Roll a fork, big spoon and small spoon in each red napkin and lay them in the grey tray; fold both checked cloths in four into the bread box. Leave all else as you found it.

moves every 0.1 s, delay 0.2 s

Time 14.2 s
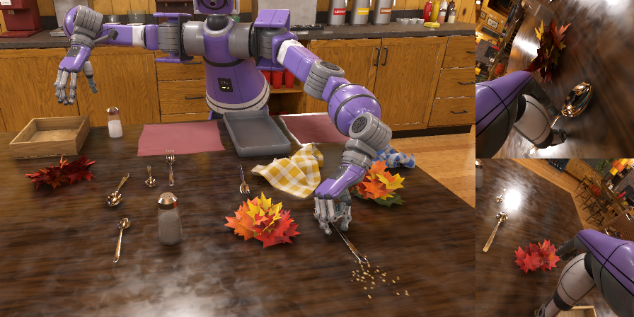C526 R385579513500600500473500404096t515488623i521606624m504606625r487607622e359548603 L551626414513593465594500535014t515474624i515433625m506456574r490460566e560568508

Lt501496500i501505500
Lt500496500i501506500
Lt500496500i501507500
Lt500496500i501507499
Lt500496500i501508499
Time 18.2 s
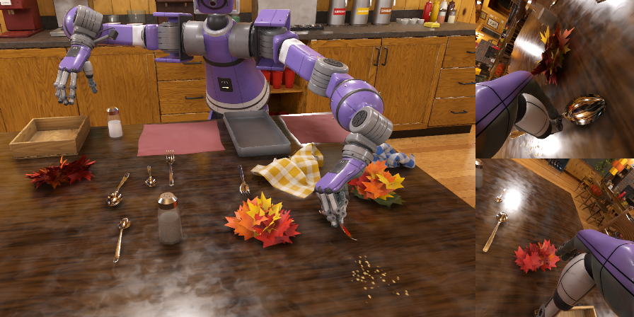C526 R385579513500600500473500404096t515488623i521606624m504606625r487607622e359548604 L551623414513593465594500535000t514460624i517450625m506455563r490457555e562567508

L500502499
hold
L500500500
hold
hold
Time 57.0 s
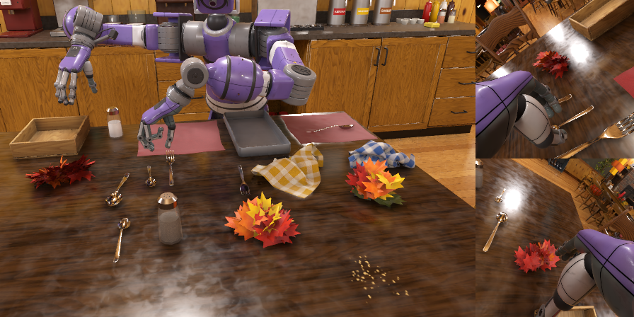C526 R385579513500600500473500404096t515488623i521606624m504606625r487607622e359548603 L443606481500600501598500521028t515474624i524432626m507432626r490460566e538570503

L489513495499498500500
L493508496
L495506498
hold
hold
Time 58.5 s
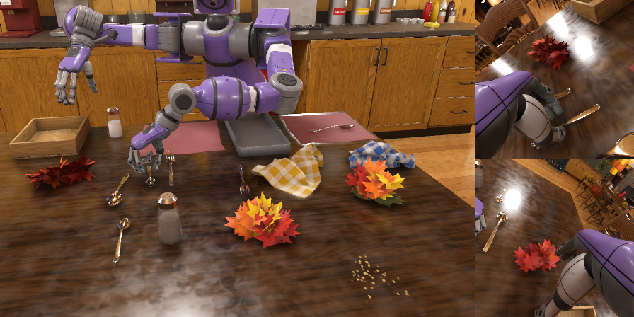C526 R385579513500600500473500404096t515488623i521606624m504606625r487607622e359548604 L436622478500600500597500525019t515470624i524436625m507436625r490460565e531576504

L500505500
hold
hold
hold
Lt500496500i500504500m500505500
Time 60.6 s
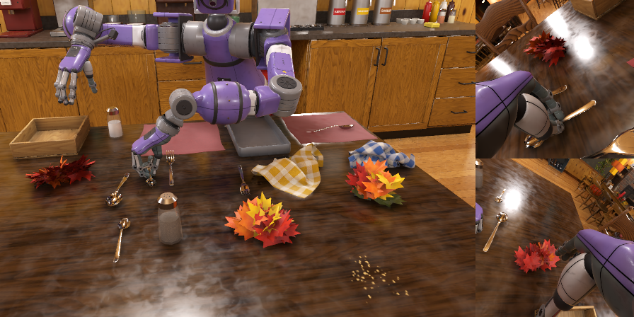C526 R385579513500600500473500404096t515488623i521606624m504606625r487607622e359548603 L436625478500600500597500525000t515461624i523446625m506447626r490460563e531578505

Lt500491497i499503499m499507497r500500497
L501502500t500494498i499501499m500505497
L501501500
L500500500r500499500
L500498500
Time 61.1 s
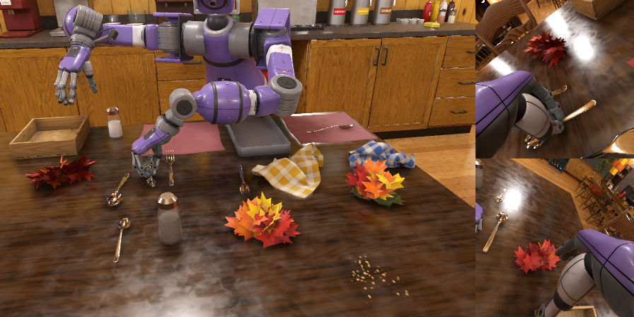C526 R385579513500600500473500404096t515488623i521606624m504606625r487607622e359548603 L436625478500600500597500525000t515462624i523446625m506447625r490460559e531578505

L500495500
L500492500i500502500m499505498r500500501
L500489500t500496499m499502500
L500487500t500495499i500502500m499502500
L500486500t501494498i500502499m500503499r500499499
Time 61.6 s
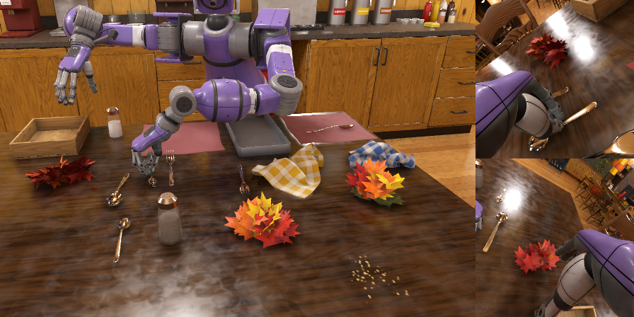C526 R385579513500600500473500404096t515488623i521606624m504606625r487607622e359548603 L436622478500600500597500525000t515458623i523447625m506450624r490459560e531577504

L500490500t501492497i499503499m500504498r500499498
Lt501491497i499504499m500504498
Lt501491497i499504499m500505498r500499498
Lt501490496i499505498
Lt500494497i500502498m500502498r499500500
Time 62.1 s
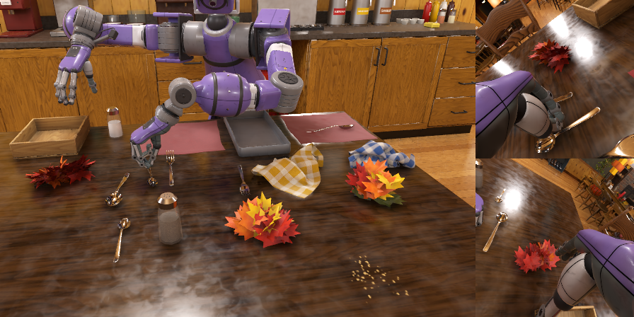C526 R385579513500600500473500404096t515488623i521606624m504606625r487607622e359548603 L436617478500600500597500525000t516457623i523448625m506450624r490458558e531575504

L500501499500499500500t500503500i500495500m500494500r500502504
L501501498t499513501i501490501m500488501r500503507
L501502498500498500500t499515502i501488501m500488501r501502507
L502503497500497500500i500491501m500490501r500500505
L502504497500497500500
L501505497500498500500
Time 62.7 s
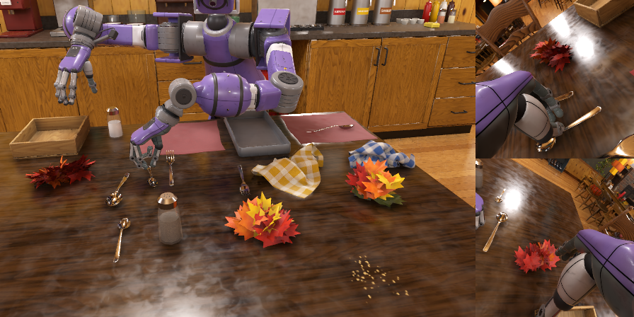C526 R385579513500600500473500404096t515488623i521606624m504606625r487607622e359548603 L437618478500600500596500527012t515467624i524439625m507440625r490460564e531575504

L500506499500498500500
L500506500
L501506500
L501506499
L500506499
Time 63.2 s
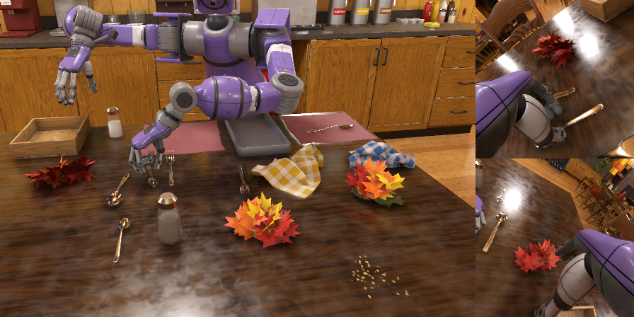C526 R385579513500600500473500404096t515488623i521606624m504606625r487607622e359548603 L437620477500600500595500530022t515472625i523435626m507435625r490459566e531576504

L500506500
L500506500
L500506500
L500505500
L500505500
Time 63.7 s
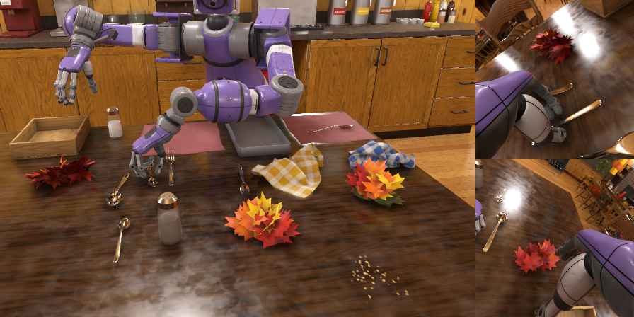C526 R385579513500600500473500404096t515488623i521606624m504606625r487607622e359548603 L437624476500600500595500531022t515472625i523435626m507435625r490459566e531578505

L500504500
L500503500
L500500500
hold
hold
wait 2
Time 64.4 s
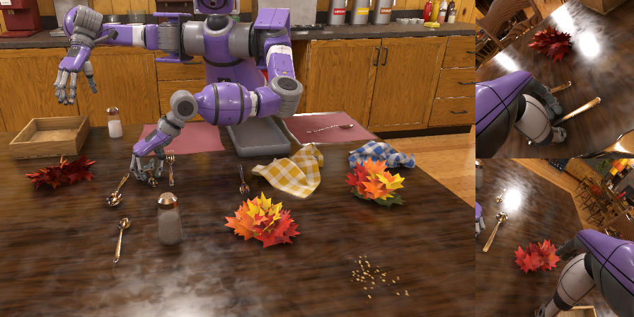C526 R385579513500600500473500404096t515488623i521606624m504606625r487607622e359548603 L437625476500600500595500530022t515472625i523435626m507435625r490459566e531579505

hold
Lt500496500i500503500m500503500
Lt500493500i500506500m500505500
Lm500505500
Lt500494500i500506500m500506500
Lt500494500i500506500m500506500
Lt500494500i500506500m500506500
Lt500494500i500507500m500506500
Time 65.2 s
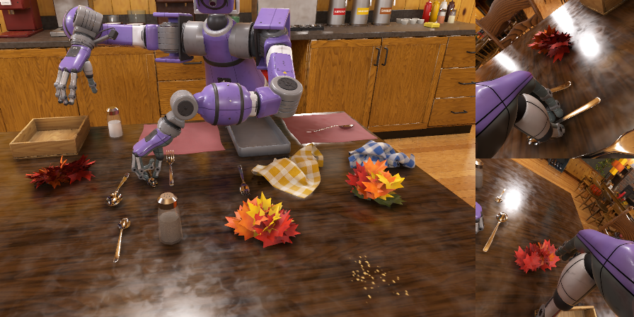C526 R385579513500600500473500404096t515488623i521606624m504606625r487607622e359548603 L437625476500600500595500530009t515465625i523442626m507442626r490459566e531579505

Lt500496499i500502499m499501499
Lt501492497i499504498m499502498r500500499
Lt501488495i499505497m499504497r500500497
Lt502487495m500505497
Li499505498m500504498r500500497
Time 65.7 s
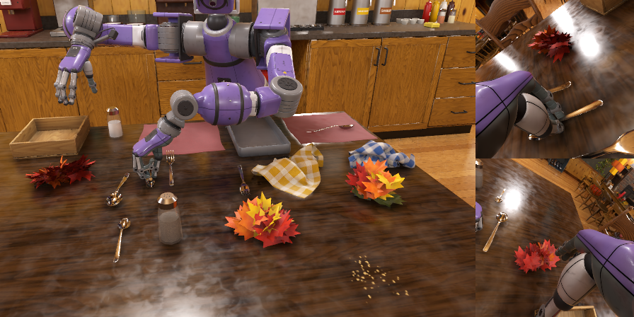C526 R385579513500600500473500404096t515488623i521606624m504606625r487607622e359548603 L437625476500600500595500530000t515460624i523447625m506446625r490459566e531579505

Lr500500497
hold
Lr500500497
hold
L500499500r500499497
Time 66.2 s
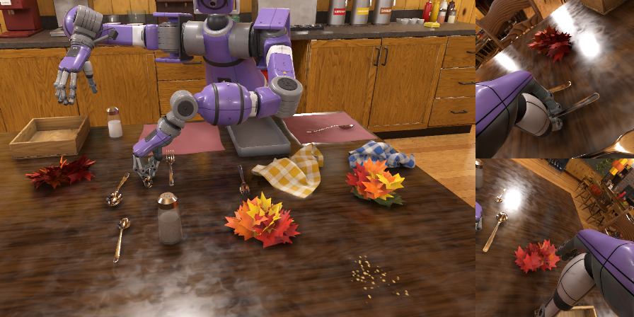C526 R385579513500600500473500404096t515488623i521606624m504606625r487607622e359548603 L437626476500600500595500530000t515456623i524448625m506448624r490459561e531579505

Lr500499497
L500497500
L500496500r500499498
L500494500
L500494500r500499499
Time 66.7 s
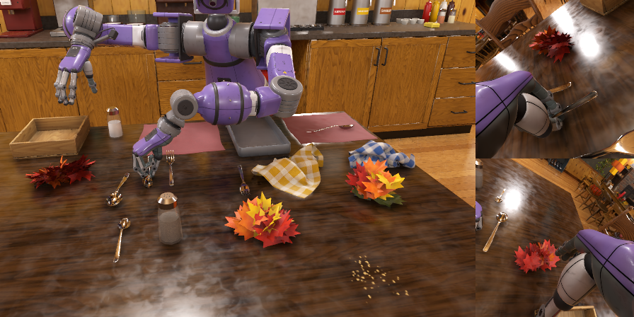C526 R385579513500600500473500404096t515488623i521606624m504606625r487607622e359548603 L437625476500600500595500530000t515456623i524448625m506448624r490458557e531579505

L500493500
L500493500
L500494500
L500495500
L500496500
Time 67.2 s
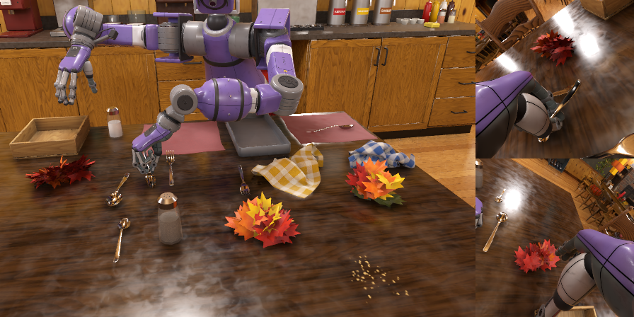C526 R385579513500600500473500404096t515488623i521606624m504606625r487607622e359548603 L437621476500600500595500530000t515456623i523448625m506448624r490457556e531577504

L500497500
hold
hold
hold
L500501500
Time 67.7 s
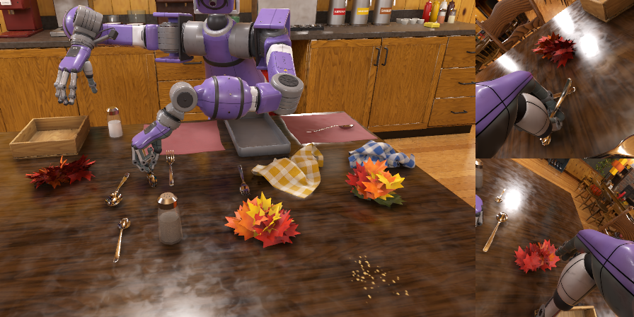C526 R385579513500600500473500404096t515488623i521606624m504606625r487607622e359548603 L437620476500600500595500530000t515456623i523448625m506448624r490457556e531577504

L500502500
L500505500
L500506500
L500507500
L500508500
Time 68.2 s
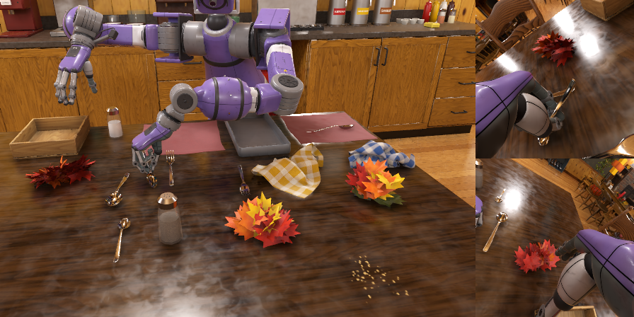C526 R385579513500600500473500404096t515488623i521606624m504606625r487607622e359548603 L437621476500600500595500530000t515456623i523448625m506448624r490457556e531577504

L500507500
L500505500i499504498
L500503500t500502500i500497500m500496501r500501502
Lt500517501i501487501m500487501r500502506
Lt500523501i502479501m500476501r500501507
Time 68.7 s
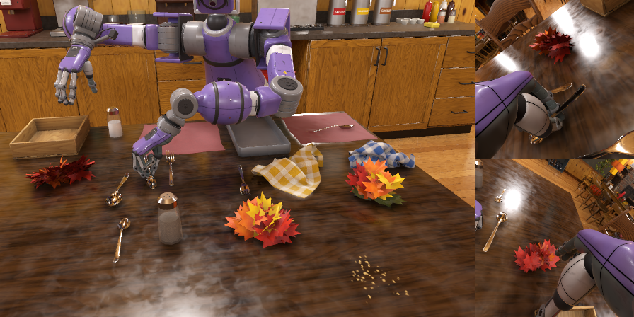C526 R385579513500600500473500404096t515488623i521606624m504606625r487607622e359548603 L437625476500600500595500530000t515456623i524448625m506448624r490457556e531579505

Lt500525501i500479500m500479501r500500507
Li499485500m500486501r500501505
Li499493500
Lm500498500
hold
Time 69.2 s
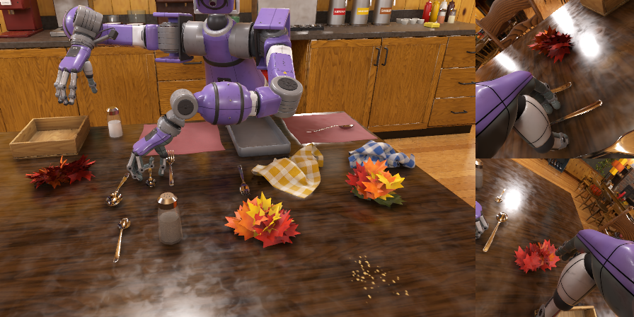C526 R385579513500600500473500404096t515488623i521606624m504606625r487607622e359548603 L437625476500600500595500530045t515483624i524423625m506423626r490459565e531579505

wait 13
L500500499t500498500i500501500m500501500
L500500498t500493500i500503500m500503500r500500499
L501500496t500498500i500501500m500501500r500499500
L501500495500501500500t500495500i500503500m500503500r500500499
L502500494t500501500i500501500m500501500r500500501
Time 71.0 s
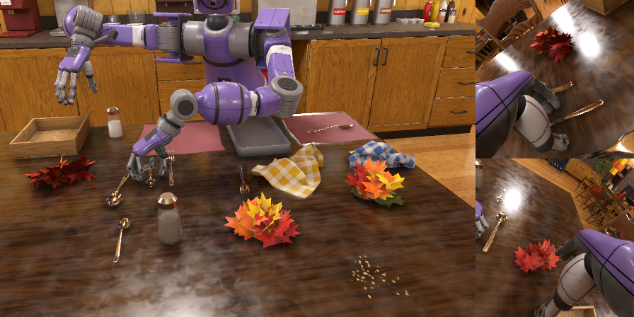C526 R385579513500600500473500404096t515488623i521606624m504606625r487607622e359548603 L437625476500600500595500530042t515481624i524424626m506423625r490460565e531579505

L501500494500501500500
L502500494500501500500
L501500495500502500500
L502500495
L501500494500501500500
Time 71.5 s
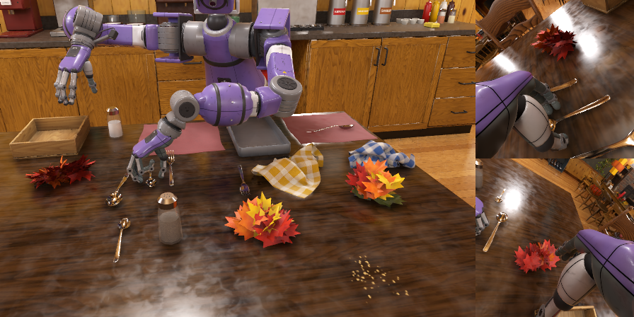C526 R385579513500600500473500404096t515488623i521606624m504606625r487607622e359548603 L438625473500600500596500529041t515481624i524425626m506425625r490460566e531579505

L501500494500501500500
L501501495500501500500
L502501495500501500500
L502502494500501500500
L501502496
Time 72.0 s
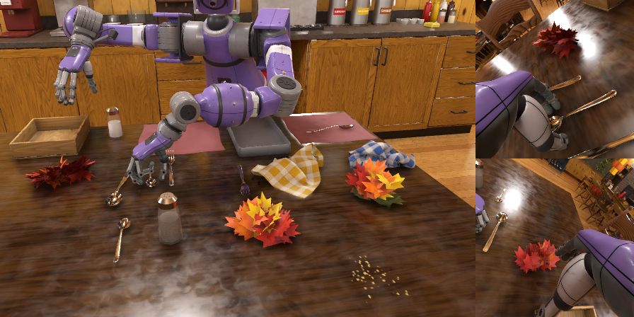C526 R385579513500600500473500404096t515488623i521606624m504606625r487607622e359548603 L439625470500600500596500526041t515481624i524425626m506425625r490460566e530578505

L500502498
L500502499
hold
L501502500
hold
L500500500
Lt500501500
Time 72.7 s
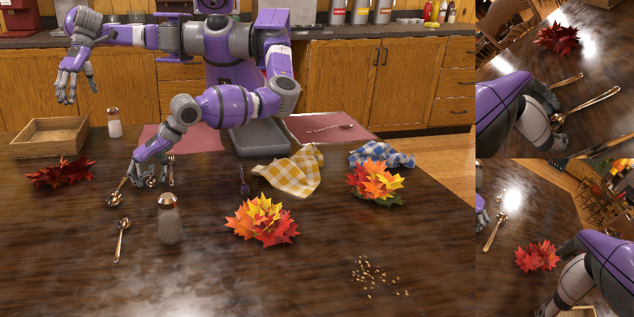C526 R385579513500600500473500404096t515488623i521606624m504606625r487607622e359548603 L439626468500600500597500526041t515481624i524425625m506425625r490460566e529579505

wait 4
Lt500499500i500502500m500502500
L501500500t500496500i500505500m500505500
Li500505500m500505500
Lt500496500i500506500m500505500
Lt500496500i500506500m500505500
Li500506500m500505500
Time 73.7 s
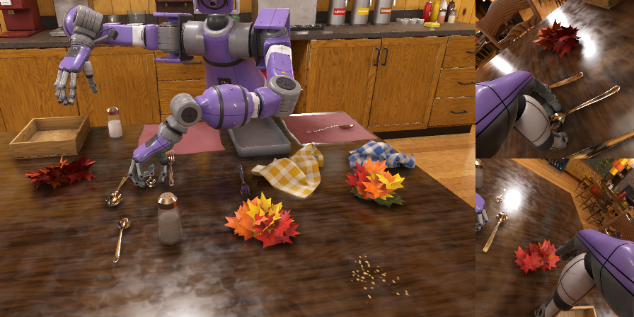C526 R385579513500600500473500404096t515488623i521606624m504606625r487607622e359548603 L439626468500600500597500526034t515479624i524429626m506429625r490460566e530579505

Lt500496500i500506500m500505500
Lt500496500i500506500m500505500
Lt500496500i500506500m500505500
Lt500501500i500506500m500505500
Li500506500m500506500
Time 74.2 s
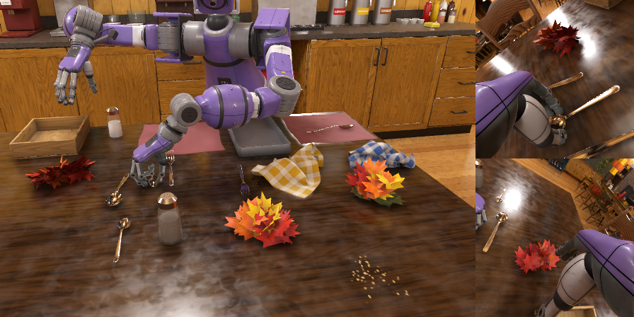C526 R385579513500600500473500404096t515488623i521606624m504606625r487607622e359548603 L439626468500600500597500526021t515474624i524438626m506437626r490460566e530579505

Li500506500m500506500
Li500507499m500506499
Lm500506499
Lt500498500i499502500m500501500
Lt500493499i499502499m500501499r500500499
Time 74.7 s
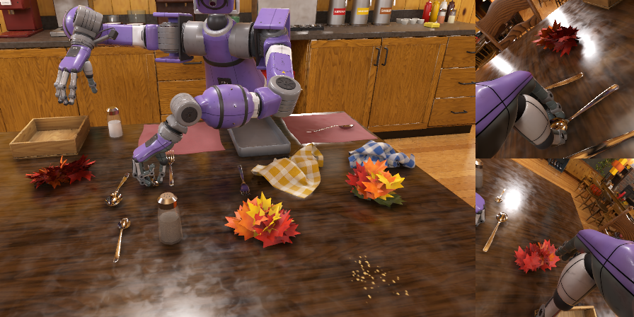C526 R385579513500600500473500404096t515488623i521606624m504606625r487607622e359548603 L439626468500600500597500526014t515475624i524448626m506445625r490460566e530578505

Lt500488498i499504498m500503498r500500497
Lt501486497i499506498m500505498
Lt501490498r500500497
Li499505499m499504499r500500497
Lt501492498i498506498
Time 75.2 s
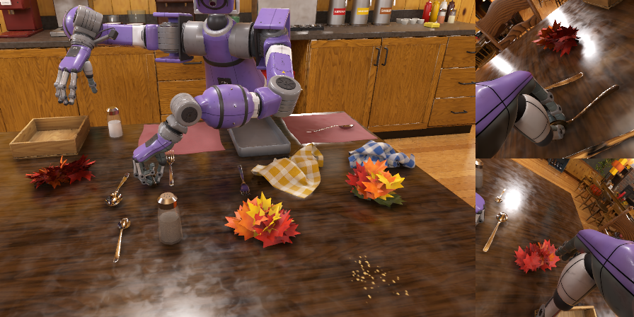C526 R385579513500600500473500404096t515488623i521606624m504606625r487607622e359548603 L439625468500600500597500526002t515467623i523451625m506449624r490460564e530578505

Li498506498m500504499r500500497
Lt501491498m500504499r500499497
Lt501490497i498506497m500504498
Lt502485495i498508496m499506497r500499497
L500500500r500499498
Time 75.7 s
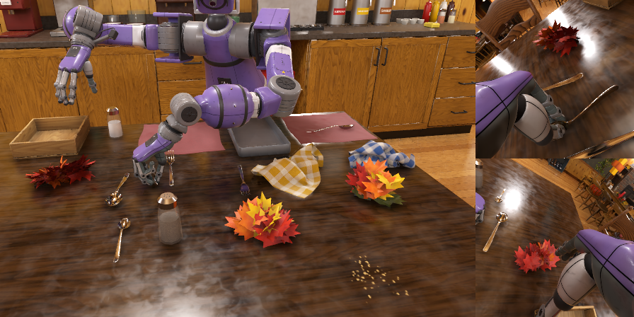C526 R385579513500600500473500404096t515488623i521606624m504606625r487607622e359548604 L439625468500600500597500526000t515467624i523453625m506451624r490459559e530578505

L500499500500501500500t502485495m499506497r500499498
L500497500i497508497r500499499
L500495500
L500493500
L500491500
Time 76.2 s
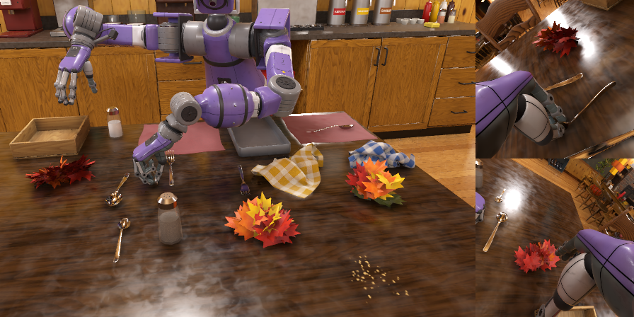C526 R385579513500600500473500404096t515488623i521606624m504606625r487607622e359548603 L439625468500600500597500525000t515466623i524453625m505452624r490458556e530578505

L501490500
L501488501
L502486501
L502487501
L502488501
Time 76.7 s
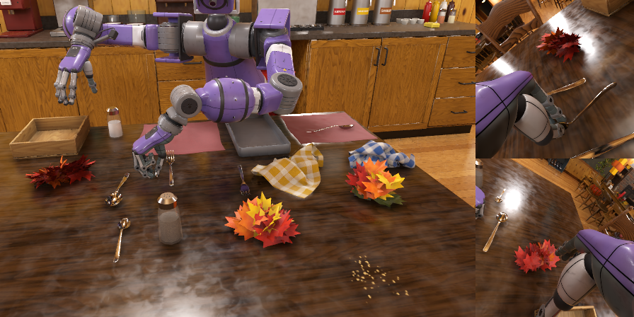C526 R385579513500600500473500404096t515488623i521606624m504606625r487607622e359548603 L440619469500600500597500525000t515467623i524454624m505452624r490457556e530576504

L501491501
L501494500
L500497500
Lt502485495i496508496r500499500
hold
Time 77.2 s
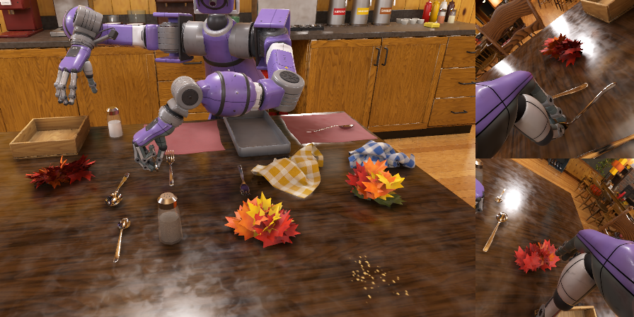C526 R385579513500600500473500404096t515488623i521606624m504606625r487607622e359548604 L441614469500600500597500525000t515467623i524454624m505452624r490457556e531574503

hold
L502498501
L504495503500501500500
L508490504500502500500
L511486506500502500500
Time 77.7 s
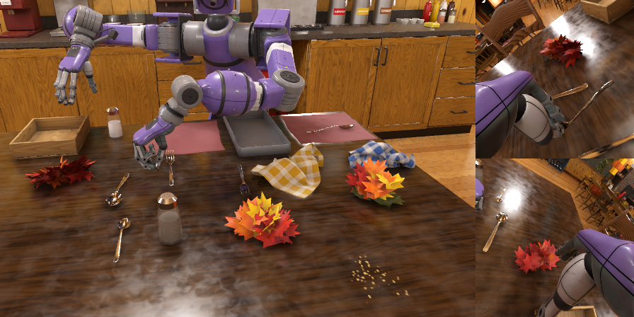C526 R385579513500600500473500404096t515488623i521606624m504606625r487607622e359548603 L441614469500600500597500525000t514466623i522453624m505452624r490456556e532574503

L514482508500502500500
L517478510500503500500
L520476511500504500500
L521476512500504500500e522488501
L523479514501505500500
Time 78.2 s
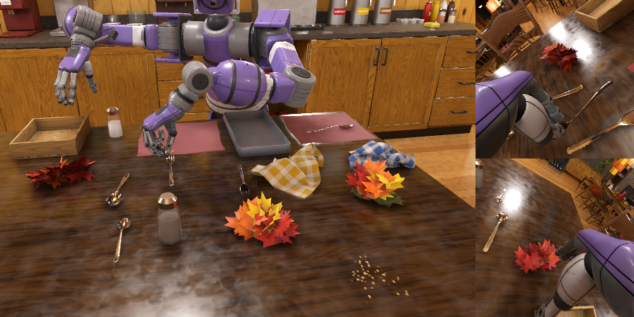C526 R385579513500600500473500404096t515488623i521606624m504606625r487607622e359548604 L448605473500600499598500520000t514466623i522453624m505452624r490456556e539571503

L527483516501506500500
L530488518501508500500
L533492520501510501500
L537495523501512501500
L538498523501512501500
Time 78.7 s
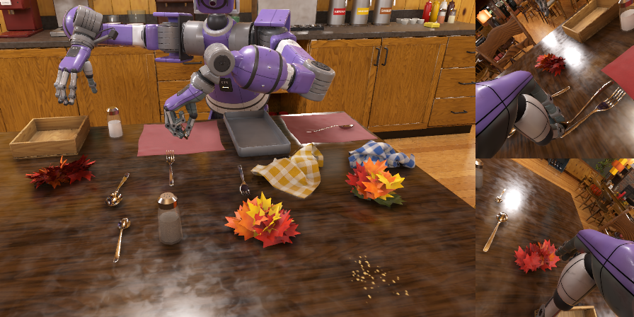C526 R385579513500600500473500404096t515488623i521606624m504606625r487607622e359548604 L462596482499600500600501509000t514466623i522453624m505452624r490456556e552567505

L539499524501512500500
L539500524501512500500
L539500524501512501500e534496521
L540499524501513501500t501485495m501505498e534494523
L540499524501513501500e531493524
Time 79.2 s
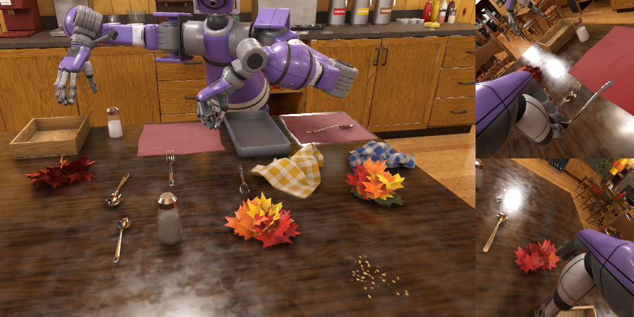C526 R385579513500600500473500404096t515488623i521606624m504606625r487607622e359548604 L482594494497600500599503488000t514466623i522453624m505452624r490456556e571568513

L540499524501512501500
L540499524501512501500
L539499523501513501500
L539500524501513500500
L540500524501513500500
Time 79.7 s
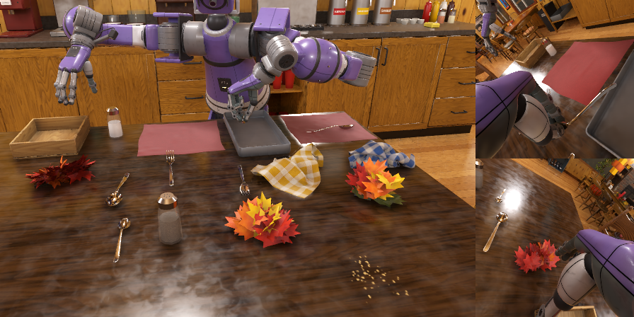C526 R385579513500600500473500404096t515488623i521606624m504606625r487607622e359548604 L503594506495600501594505466000t514466623i522453624m507451624r490456556e588564527

L539500523501512501500
L538500523501513501500
L537501524502514500500
L534503523502514500500
L532505523501515500500
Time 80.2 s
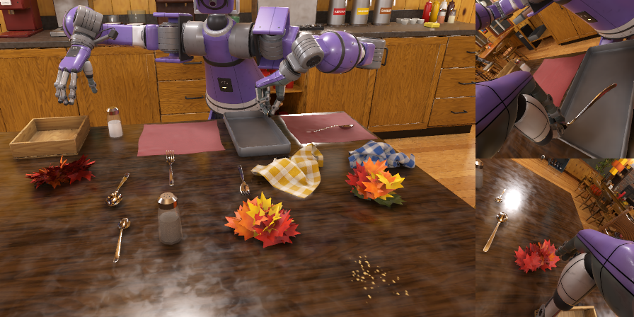C526 R385579513500600500473500404096t515488623i521606624m504606625r487607622e359548604 L524593519494600503583506445000t514466623i522453624m507451624r490456556e601556544

L531507522501515500500
L530508523501516500500t503486496i499508497m498506497
L528508522501516500500
L528509523501517500500
L528509523501517500500e503491519
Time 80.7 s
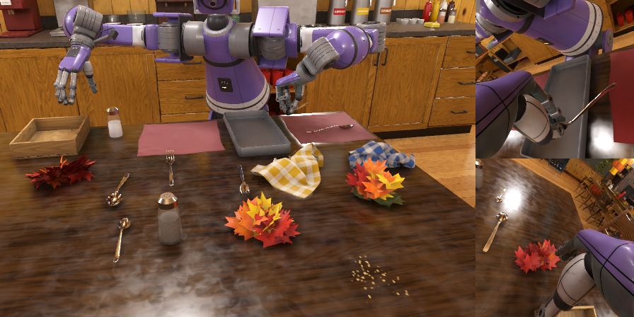C526 R385579513500600500473500404096t515488623i521606624m504606625r487607622e359548604 L540597531495600505565508425000t514466623i523453625m506451624r490456556e606546558

L528509523501517500500
L528508522501516500500
L528509522501516499500
L527509522501516499500
L525509522501516500500
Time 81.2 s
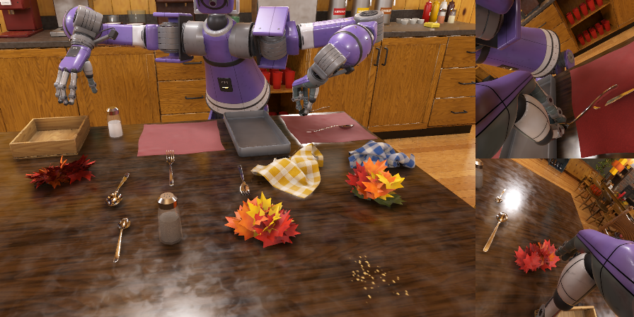C526 R385579513500600500473500404096t515488623i521606624m504606625r487607622e359548604 L555601543496600508540509409000t514467624i524454624m505452624r490456556e607539569

L524510521501515500500t503485495m500507496
L520513518501512500500
L516515516500510500500
L511518514500507499500
L507520512500505499500
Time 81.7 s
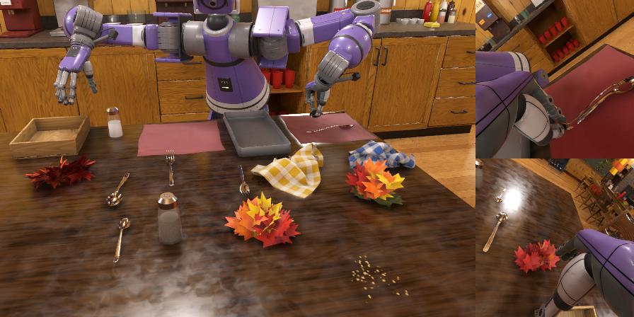C526 R385579513500600500473500404096t515488623i521606624m504606625r487607622e359548604 L568607554498599510515510402000t514466624i524454624m505452624r490456556e606533577

L505521510500504500500
L504520508500503500500
L502517506
L501514504500501500500
L501511502i497508496
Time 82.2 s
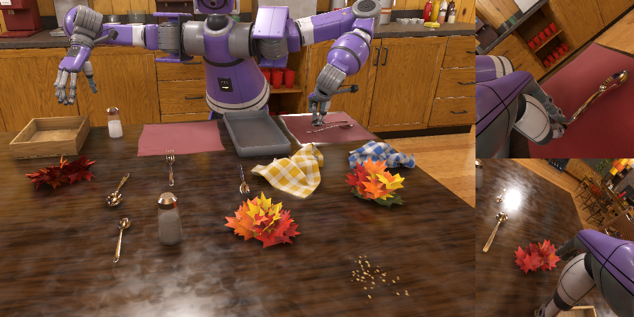C526 R385579513500600500473500404096t515488623i521606624m504606625r487607622e359548604 L571618559499599511507511401000t514466624i524454624m505452624r490456556e606532577

L501508501
L500505500
L500503500
hold
Li495509496
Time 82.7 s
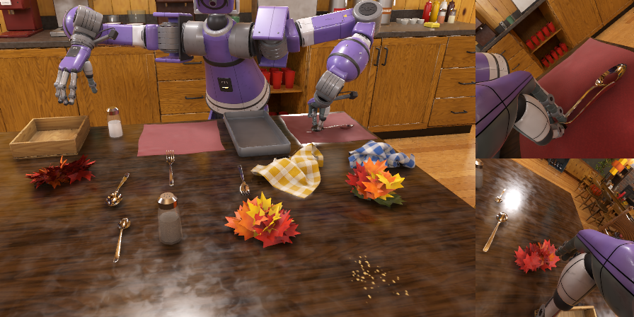C526 R385579513500600500473500404096t515488623i521606624m504606625r487607622e359548604 L572623560499599511506511401000t514466624i525454624m505452624r490456556e606534575

hold
hold
Lt502492498i498505498m500504498
Lt501500500i501500500m500501500
L500499500t500501500i501499500m500499500
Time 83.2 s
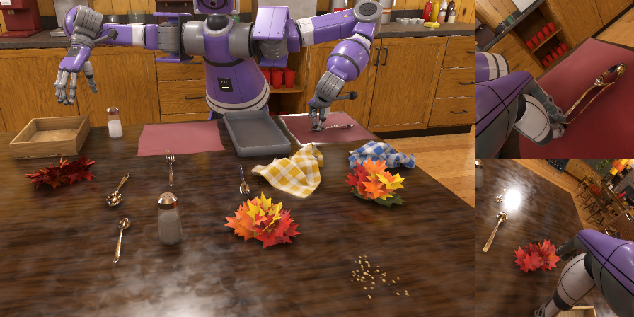C526 R385579513500600500473500404096t515488623i521606624m504606625r487607622e359548603 L572623560499599511506511401000t514466624i524454624m505452624r490456556e606534574

Lt500501500m500498500
L500499500t500501500i502494502m500497500
Lt500502500i502494502m500497500
Lt501508500i501483500m500488500r500502504
Lt501509500i499484499m501486500r500503506
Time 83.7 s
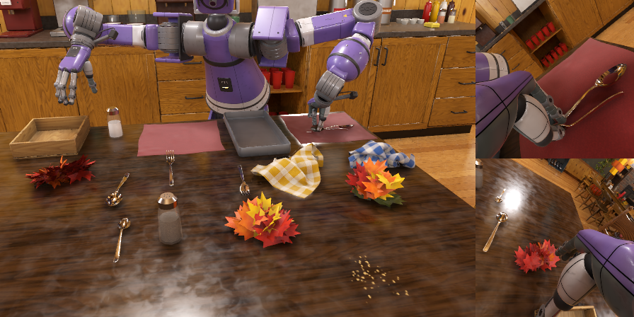C526 R385579513500600500473500404096t515488623i521606624m504606625r487607622e359548604 L572623560499599511506511401004t514469624i525452625m504449625r490456556e606534575

Lt501505500i499486499r500503507
Lt501500500i499493500r500501505
Lt500497501m501498501r500500504
Lt500496500
Lt500500501i500497500m501496500
